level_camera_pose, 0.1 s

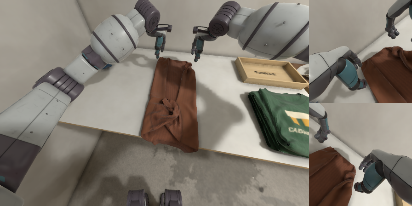R 255 371 624, 0 100 3, 6 -3 100, 52, tips 21 22 153, 30 94 154, 6 94 155. L 30 367 652, 1 100 3, -32 3 -95, 52, tips 21 -22 153, 30 -94 154, 6 -94 154. Base. Head 0 55. Camera 493, 0 82 57, 100 0 0
R564593406500600503506497600052t500500500i500500500m500500500 L508592413501600503468503405052t500500500i500500500m500500500 B500500500 E500500

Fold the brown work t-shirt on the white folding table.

R559596409500600503508497600053
